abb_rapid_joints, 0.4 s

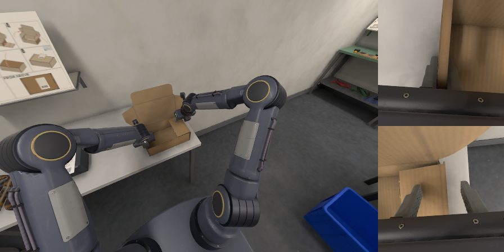R joints 24 33 27 98 -55 32 33, 584 -252 88, 48 6 -88, 1 -100 -6, 60. L joints -22 53 7 94 111 -36 -101, 557 -5 22, 45 0 -89, 0 -100 0, 9. Torso joints 412. Base. Camera 43 -36 664, 60 -30 -74, -45 -90 0
T_ROB_R: MoveAbsJ [24.0,33.0,27.0,97.6,-55.1,32.1,33.3], vmax, fine, tool0;
T_ROB_R: g_MoveTo 60.3;
T_ROB_L: MoveAbsJ [-22.1,52.6,6.7,93.6,111.0,-36.2,-100.7], vmax, fine, tool0;
T_ROB_L: g_MoveTo 9.1;
Set_torso [411.9];
Set_base [0.0,0.0,0.0];

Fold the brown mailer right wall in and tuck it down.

T_ROB_R: MoveAbsJ [18.4,36.5,19.4,98.8,-63.5,28.9,42.4], vmax, fine, tool0;
T_ROB_R: g_MoveTo 56.1;
T_ROB_L: MoveAbsJ [-22.6,52.9,5.8,94.1,109.4,-35.0,-99.2], vmax, fine, tool0;
T_ROB_L: g_MoveTo 6.7;
Set_base [0.1,-0.1,0.0];
